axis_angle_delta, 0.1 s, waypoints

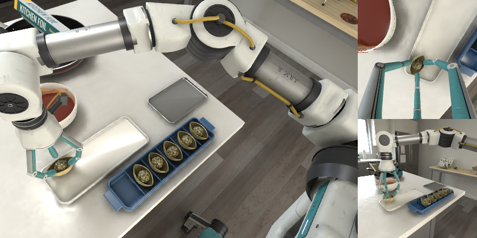R 570 199 47, 0 0 -100, -98 20 0, 38, tips 0 -25 199, 22 13 199, -22 13 199. Base. Camera 235 261 656, 27 -51 -81, -77 -62 14

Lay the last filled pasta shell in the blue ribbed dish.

position: 0.0 0.0 0.0; gripper: 6.1; thumb: 0.0 -1.1 0.0; index: 1.0 0.5 0.0; middle: -1.0 0.5 0.0
base: 0.0 0.0 0.0
